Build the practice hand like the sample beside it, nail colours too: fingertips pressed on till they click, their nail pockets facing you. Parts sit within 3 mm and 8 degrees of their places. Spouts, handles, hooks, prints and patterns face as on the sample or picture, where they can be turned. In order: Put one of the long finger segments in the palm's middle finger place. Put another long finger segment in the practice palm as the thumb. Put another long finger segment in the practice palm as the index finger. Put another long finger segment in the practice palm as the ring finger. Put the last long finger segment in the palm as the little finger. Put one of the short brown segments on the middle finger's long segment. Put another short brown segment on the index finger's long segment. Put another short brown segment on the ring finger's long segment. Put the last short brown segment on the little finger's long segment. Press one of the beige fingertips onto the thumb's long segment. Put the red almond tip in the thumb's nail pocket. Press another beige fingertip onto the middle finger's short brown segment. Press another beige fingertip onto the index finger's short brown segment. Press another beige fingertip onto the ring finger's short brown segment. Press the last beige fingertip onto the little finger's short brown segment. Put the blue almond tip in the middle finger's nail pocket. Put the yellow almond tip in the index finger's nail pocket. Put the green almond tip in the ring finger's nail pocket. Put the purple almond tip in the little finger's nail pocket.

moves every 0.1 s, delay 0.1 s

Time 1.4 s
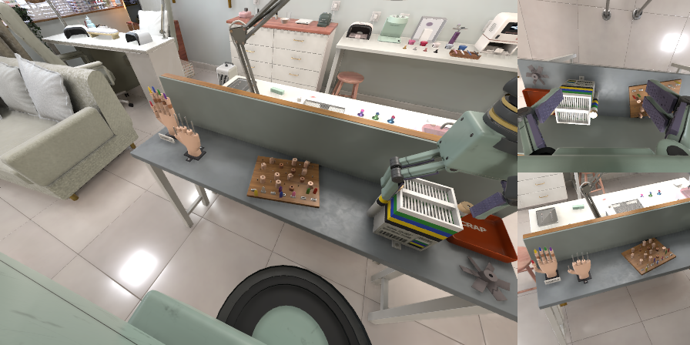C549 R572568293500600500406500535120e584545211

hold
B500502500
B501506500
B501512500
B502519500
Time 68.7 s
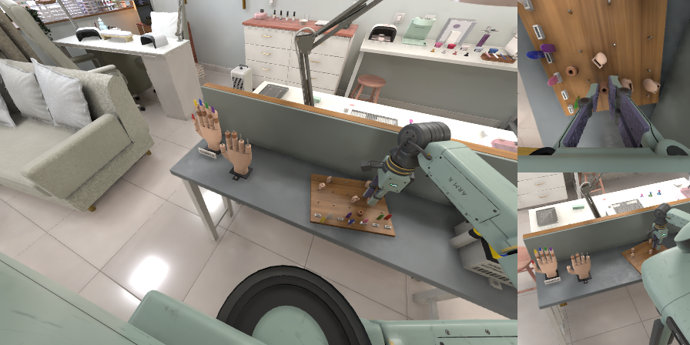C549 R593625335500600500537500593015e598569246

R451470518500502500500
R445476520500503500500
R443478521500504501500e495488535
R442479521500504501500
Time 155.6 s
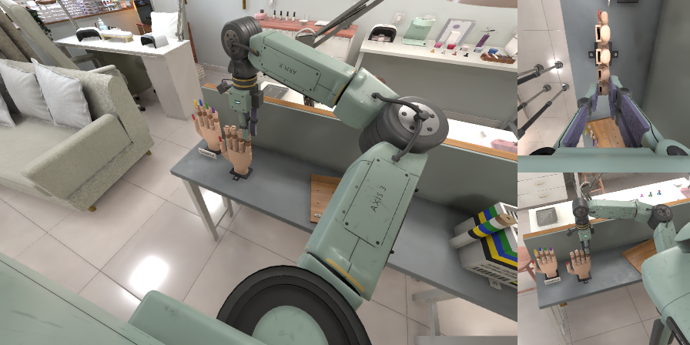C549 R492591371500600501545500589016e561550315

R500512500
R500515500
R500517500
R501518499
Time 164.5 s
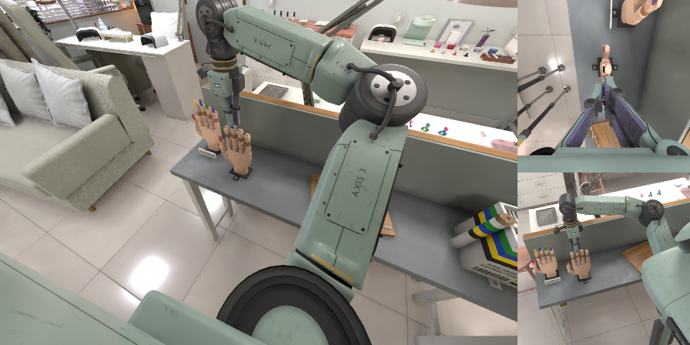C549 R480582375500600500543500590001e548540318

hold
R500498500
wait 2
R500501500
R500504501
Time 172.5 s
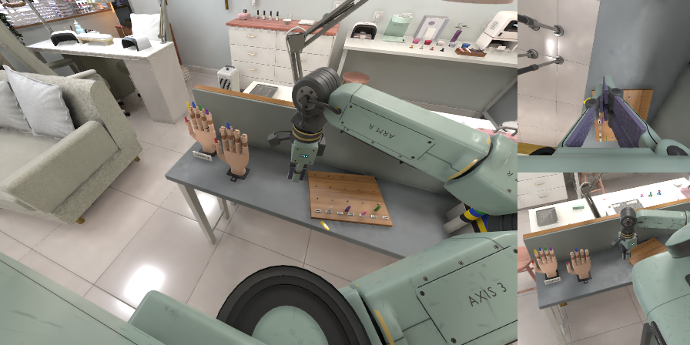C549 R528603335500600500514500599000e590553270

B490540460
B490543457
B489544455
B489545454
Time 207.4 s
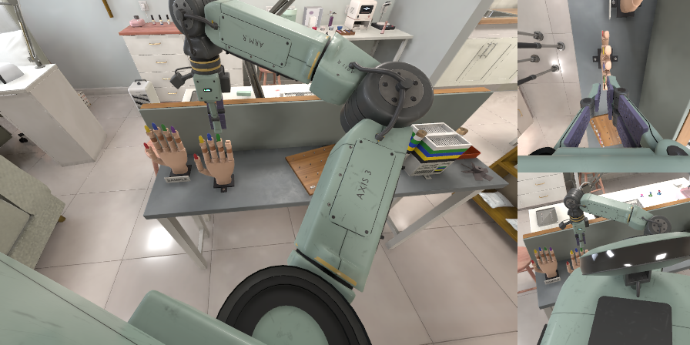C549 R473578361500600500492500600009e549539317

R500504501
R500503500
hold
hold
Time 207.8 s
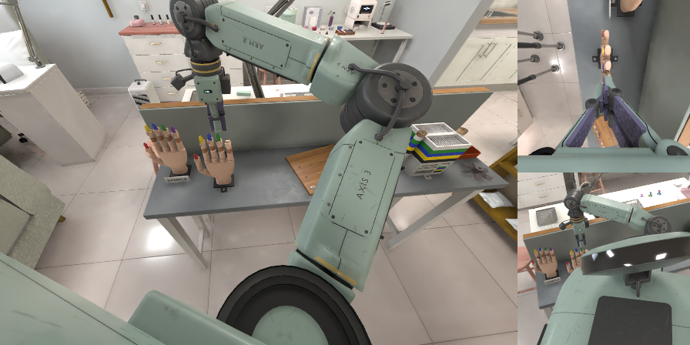C549 R473579361500600500492500600000e549539317

hold
R500502500
R500505500
R500507500
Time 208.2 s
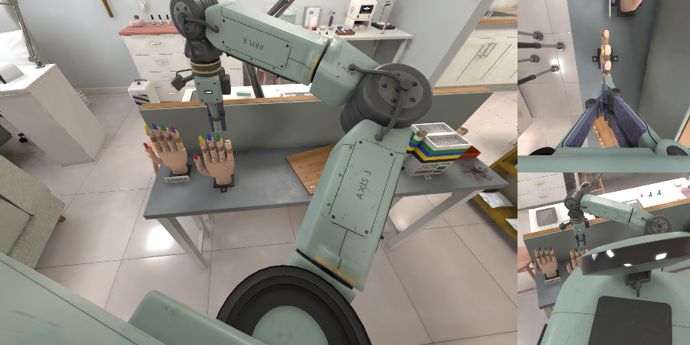C549 R473579361500600500492500600000e549539318

R500507500
R500507500
R500510501
R500513502
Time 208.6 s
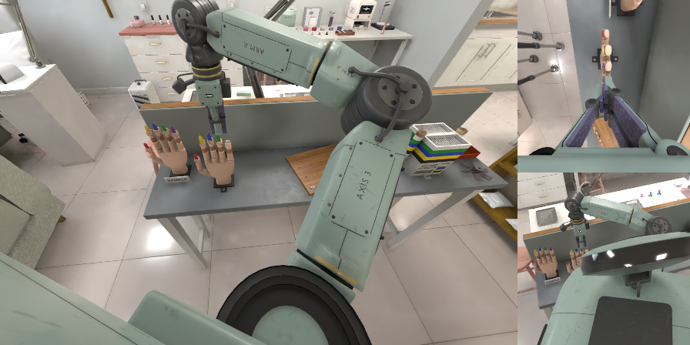C549 R473581361500600500492500600000e549540318

R500513501
R500513501
hold
hold
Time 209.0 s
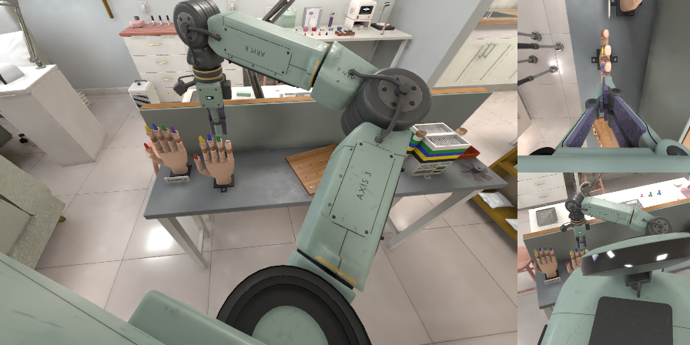C549 R473582362499600501492499600000e550541318

R500508500
R500503500
R500501499
R500498499
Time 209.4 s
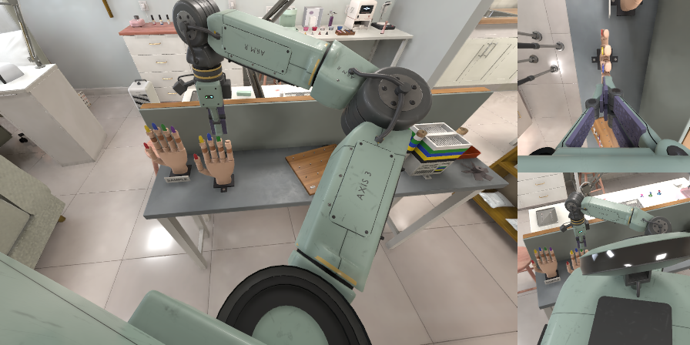C549 R473582361500600500492500600000e550541318

R500497500
R500496500
R500496500
R500495500
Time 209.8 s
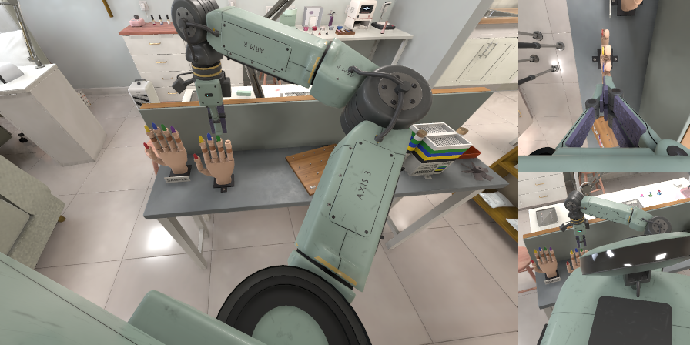C549 R473580361500600500492500600000e549540318

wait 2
R500500500
hold
R501498500
R505492500
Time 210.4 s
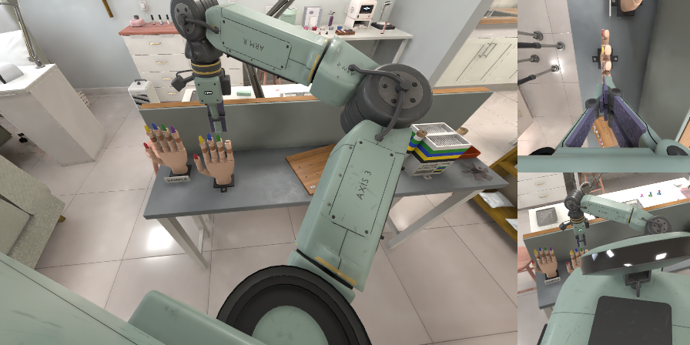C549 R473579361500600500492500600000e549540317

R512487500500500500511
R529495501
R547509501500499500500
R558521502500497500500
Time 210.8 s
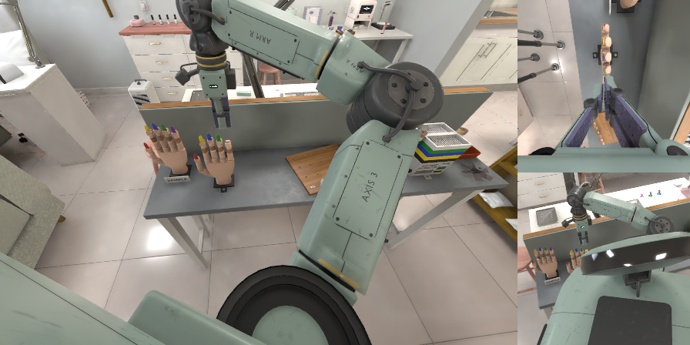C549 R478576361500600500492500600005e553539315

R560527502500496500500
R559529502500496499500
R558529501500496499500
R559529501500495500500
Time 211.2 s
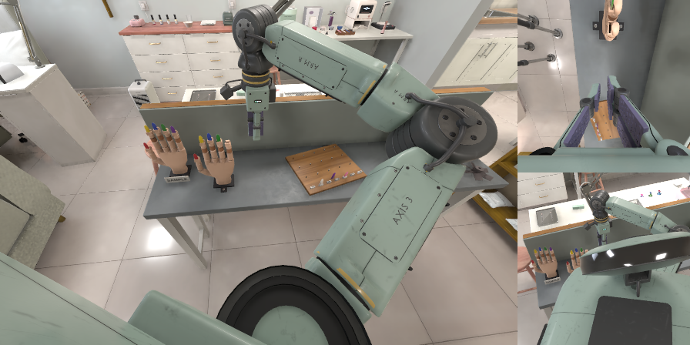C549 R506588362500600501487499599011e573550302

R558528502500495500500e527509468
R559528502500495499500e523503467
R559528501500495499500
R557528501500495500500
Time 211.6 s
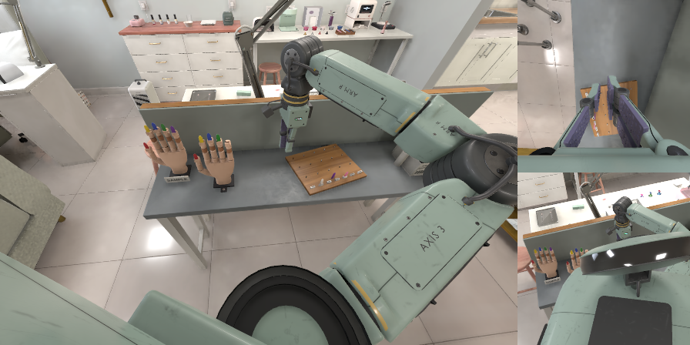C549 R527598363500600500480500598011e582553292

R558529502500496500500
R559528502500496499500
R558528501500496499500
R555529502500497499500
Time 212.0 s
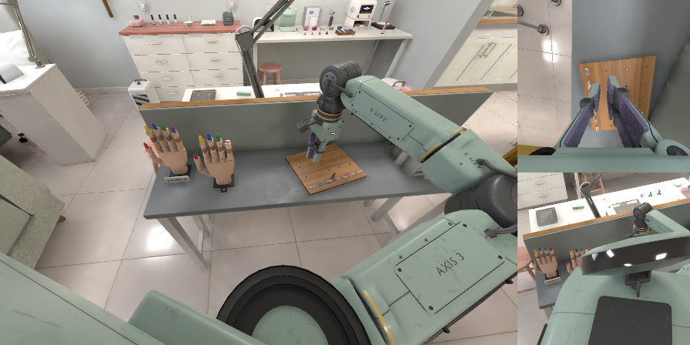C549 R554612363500600500473500596011e591563280

R548528502500498500500
R534524501
R520518500
R508510500
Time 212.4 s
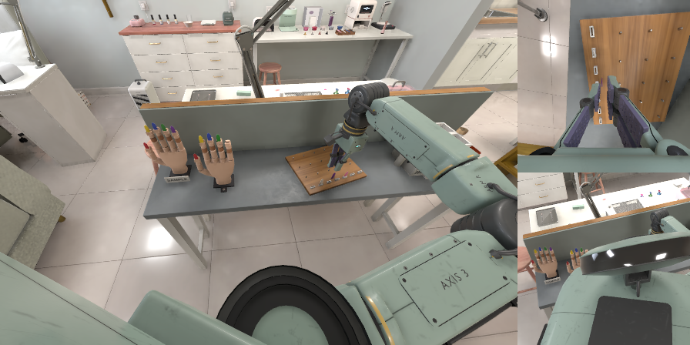C549 R571621364499600500471500596011e593568276

hold
R499500501
hold
hold
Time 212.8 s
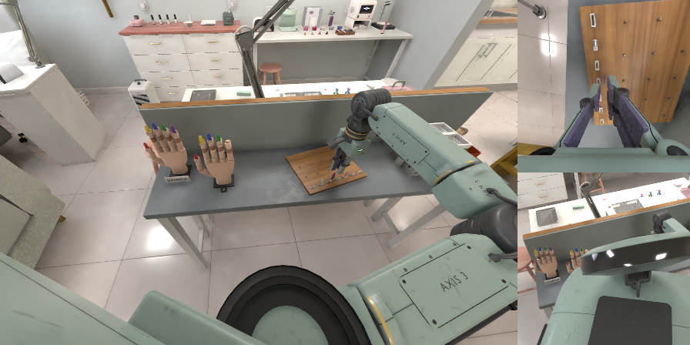C549 R573624364499600500471500596011e593570276

hold
R500504500500499500500
R500509500
R499513500
R500513500500500500489
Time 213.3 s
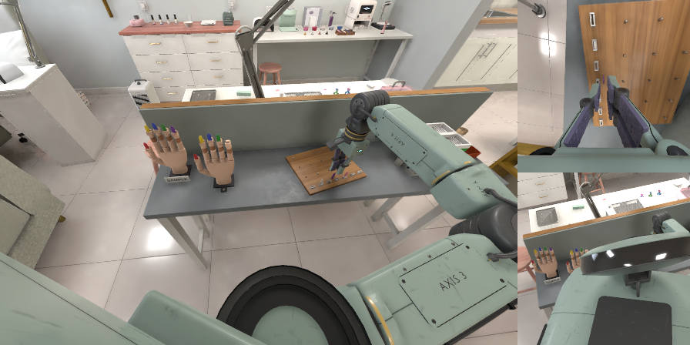C549 R573626364500600500470500595011e593570276

R500509500
R500504500
hold
R500501500
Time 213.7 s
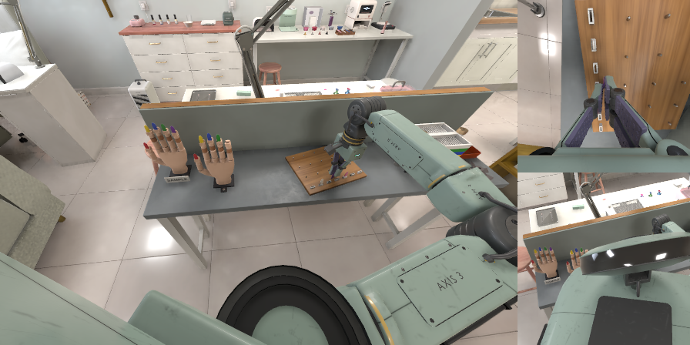C549 R573629364500600500470500595002e593572276

hold
hold
R498487500
R493472500
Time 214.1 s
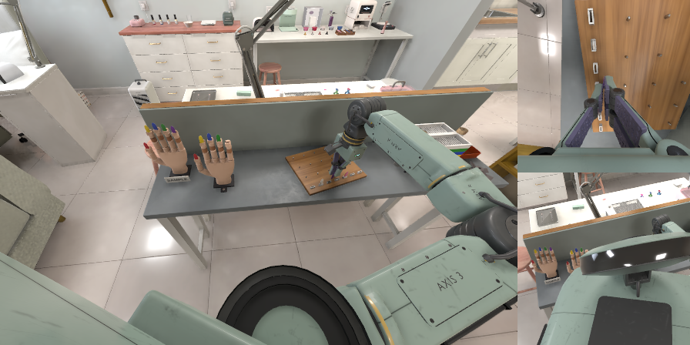C549 R573630364500600500470500595001e593572276

R476461500
R458460499500502499500
R446464499500503499500
R442468498500504500500
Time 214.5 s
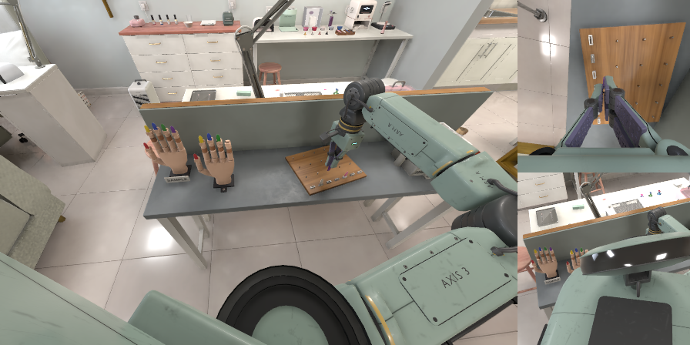C549 R564616364500600501471500596001e591565278

R441470498500505501500
R440469499499505501500
R441470499499505501500
R440470499500506501500
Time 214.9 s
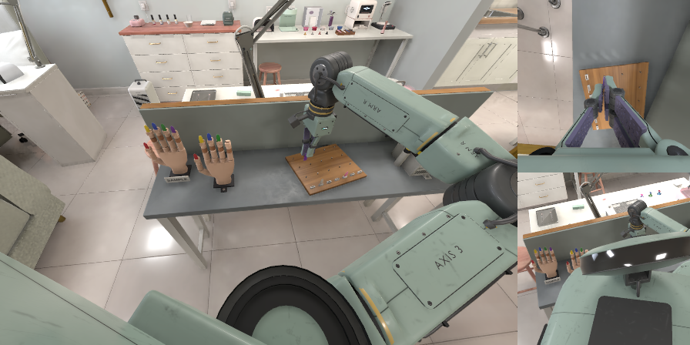C549 R539602363501600500477500597001e586556287

R441470499500506501500
R441470499500506501500
R441470499500505500500
R440470499500505500500
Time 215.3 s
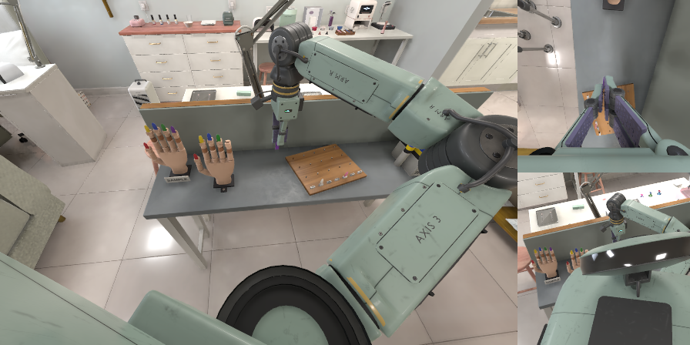C549 R514590363500600500486500599001e575546298

R439470499500504501500
R441474498500503501500
R449487499500502500500
R461502499
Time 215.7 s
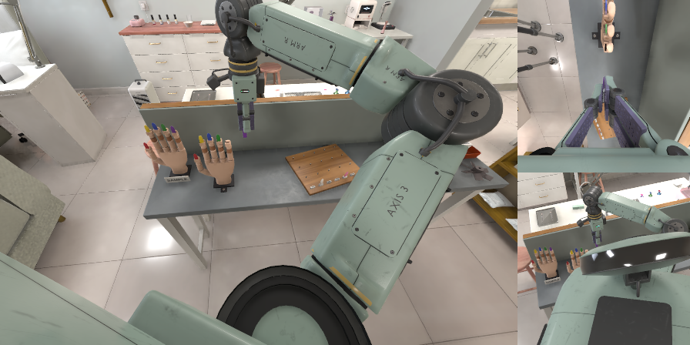C549 R490578362500600500492500600001e560537308

R479514500
R493519500
R500514500
R501506500
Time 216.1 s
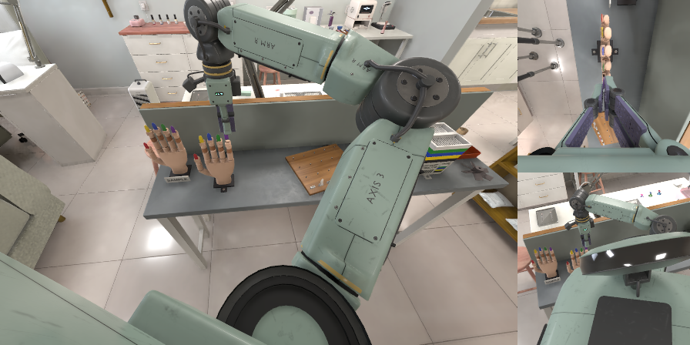C549 R479581362501600500493500600001e553537313

hold
hold
hold
R500502500
R500504500
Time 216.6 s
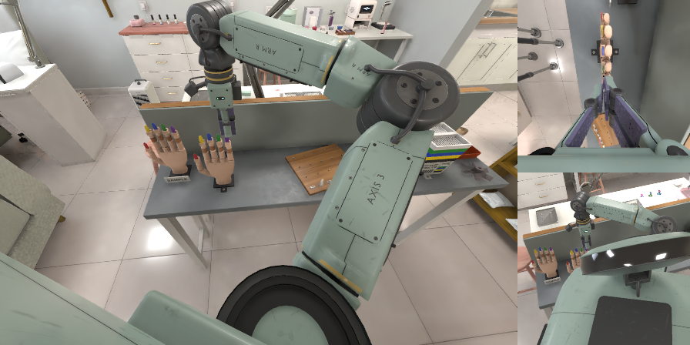C549 R479583362500600500492500600001e554538313

R500505500
R500505500
R500506500
R500507500
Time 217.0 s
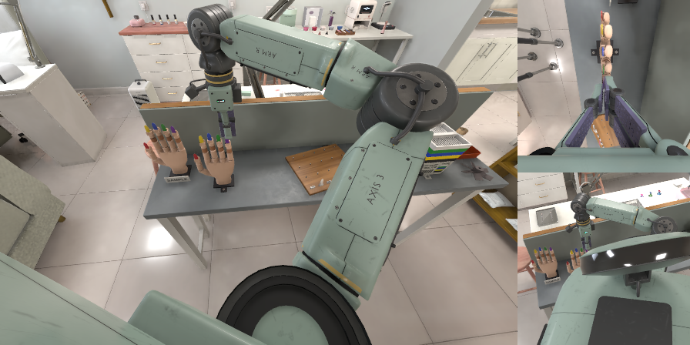C549 R479585362500600500492500600001e554538314

R500499500
hold
hold
hold
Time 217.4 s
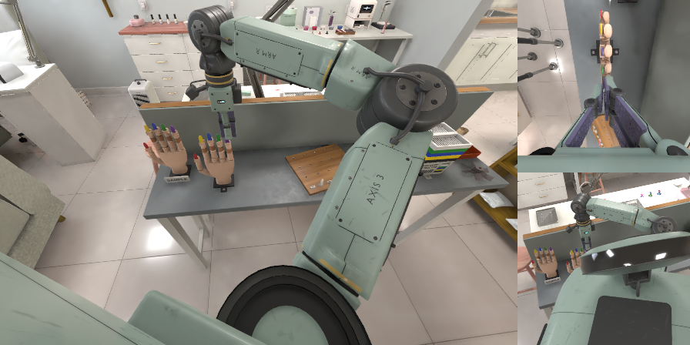C549 R479585362500600500492500600001e554538313

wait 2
R500500500
R500502500
R500505500
R500507500
hold
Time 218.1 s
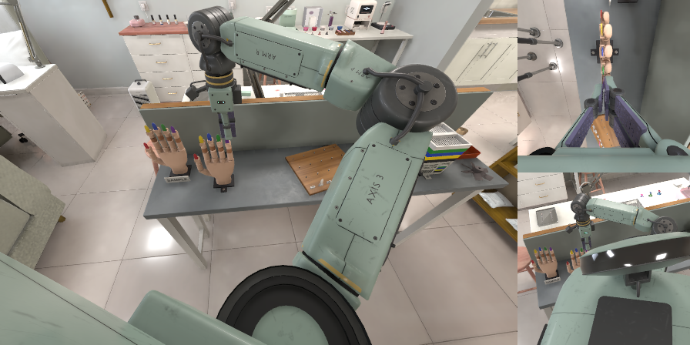C549 R479585362500600500492500600001e554539314

R500506501
hold
hold
R500500500
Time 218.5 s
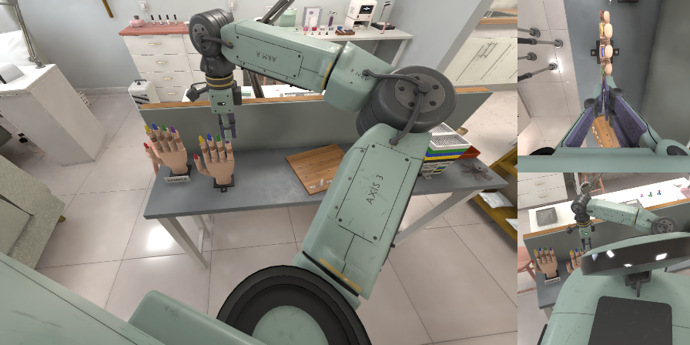C549 R479586362500600500492500600001e554539314

R501497500500500500510
R501497499500500500504
R500498499
R500500500
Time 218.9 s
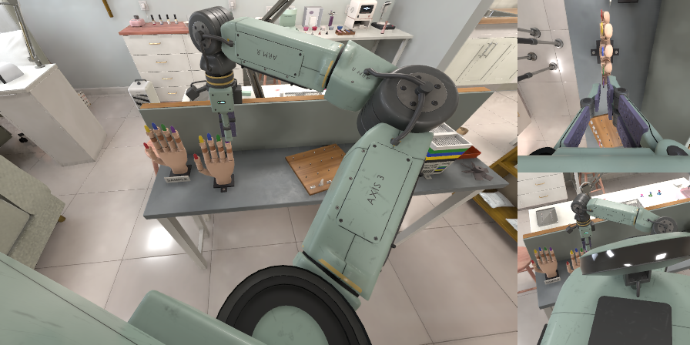C549 R479585361500600500492500600010e554539314

hold
hold
hold
R500490500
R500481500e497499501
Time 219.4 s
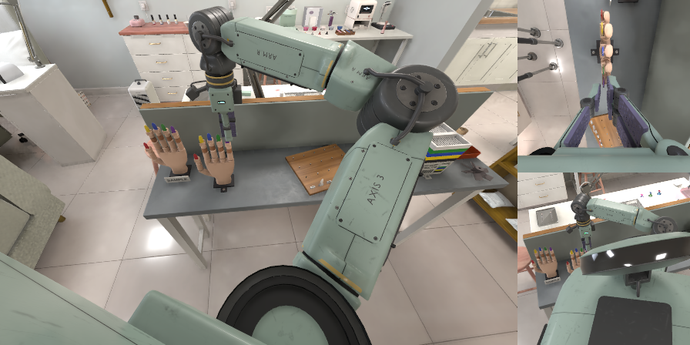C549 R479585362500600500492500600010e554539314

R499484500e498501502
R500495500500500500490
R500502500
R500504500
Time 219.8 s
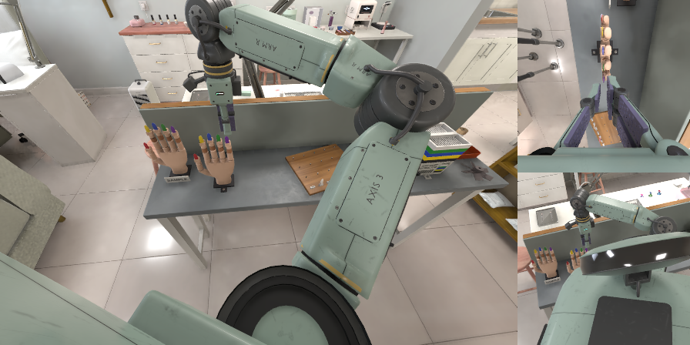C549 R479580362500600500492500600009e553538314

hold
hold
hold
R500503500
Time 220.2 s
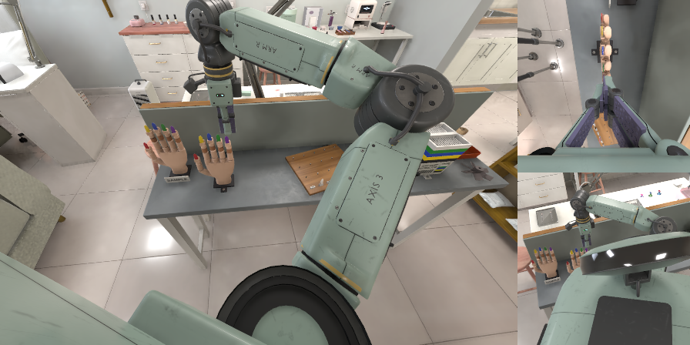C549 R479581362500600500492500600000e554539314

R500505500
R500507500
R500506500
R500507500
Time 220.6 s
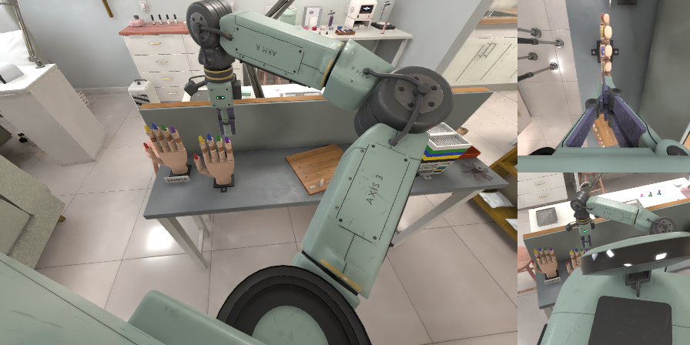C549 R479583362500600500492500600000e554540314

R500508501
R500511501
R501513502
R501513502
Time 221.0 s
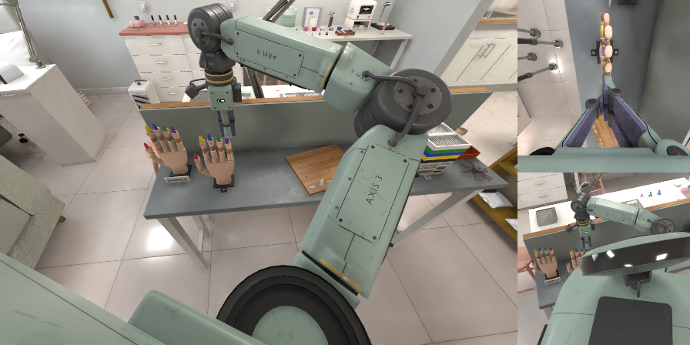C549 R479584362500600501492499600000e554540315

hold
hold
R500507500
R500503500
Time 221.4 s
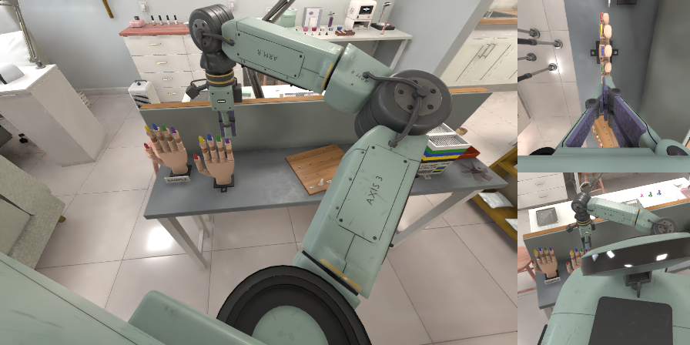C549 R479584362499600501492499600000e554541315

R500500500
R500498500
R500497500
R500496500
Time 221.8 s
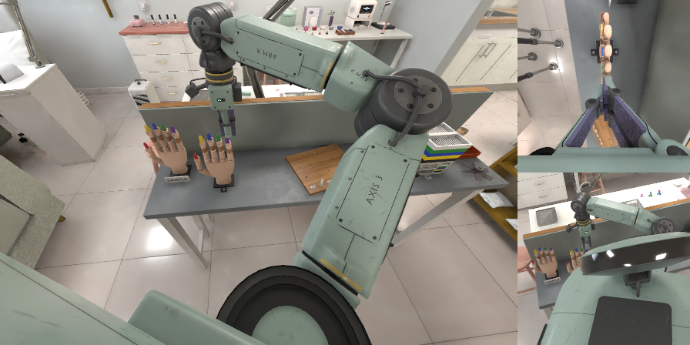C549 R479584362500600500492500600000e554540314

R500496500
R500495500
hold
hold
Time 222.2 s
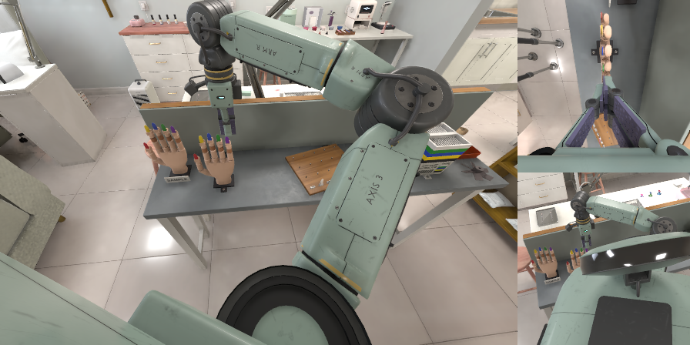C549 R479582362500600500492500600000e554539314

R500500500
hold
R500497500
R500486500
R502472500500500500540
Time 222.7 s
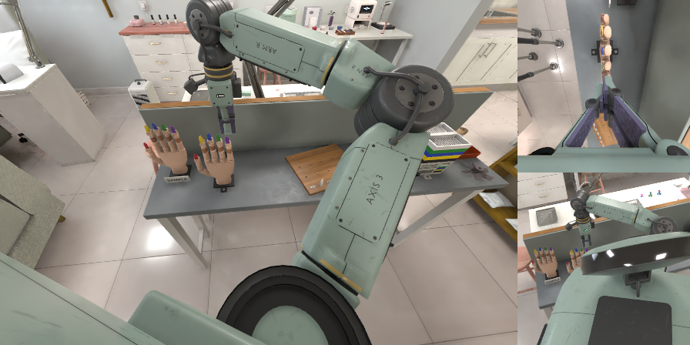C549 R479581362500600500492500600000e554539314

R512461501
R522459503
R525467504
R519481503
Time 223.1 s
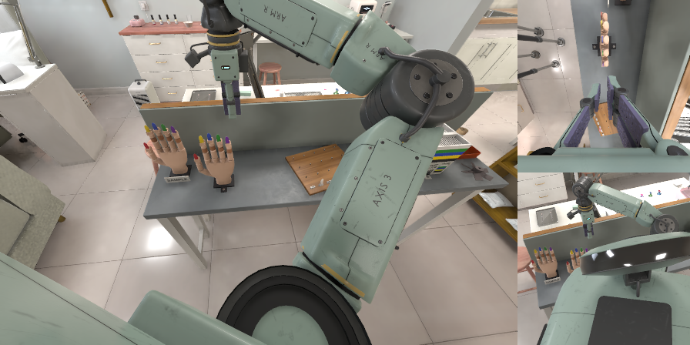C549 R485565363500600500492500600015e553534311

R510492502
hold
hold
R500500500
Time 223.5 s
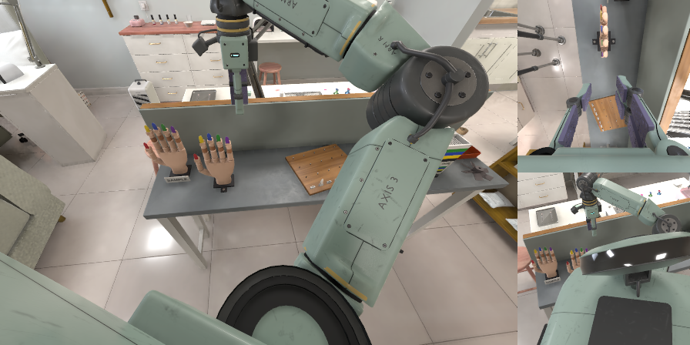C549 R489562363500600500492500600040e554532309

hold
hold
hold
hold
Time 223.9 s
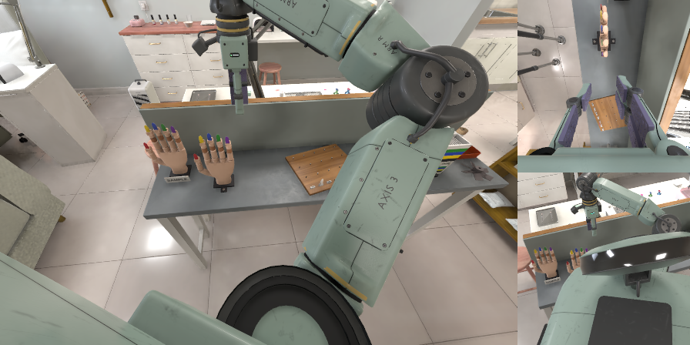C549 R489562363500600500492500600040e554532309

hold
hold
hold
hold
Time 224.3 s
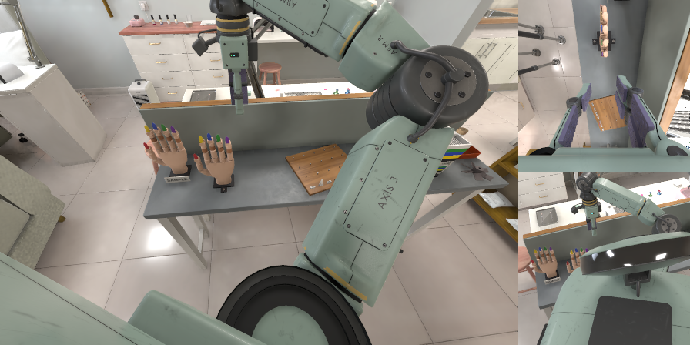C549 R489562363500600500492500600040e554532309

done
